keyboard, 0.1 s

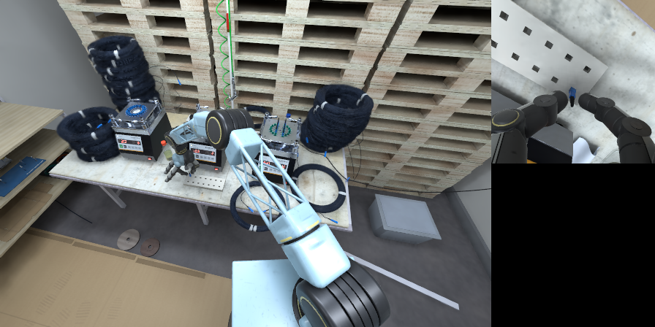R -335 924 723, 0 100 0, -94 0 -33, 13, tips 0 -19 176, 30 124 157, 0 17 178, -30 124 157. Base. Head -2 50. Camera 989, 0 76 65, 100 0 0

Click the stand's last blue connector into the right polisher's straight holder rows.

> x1 thumb 0 2 0 middle 0 -2 0
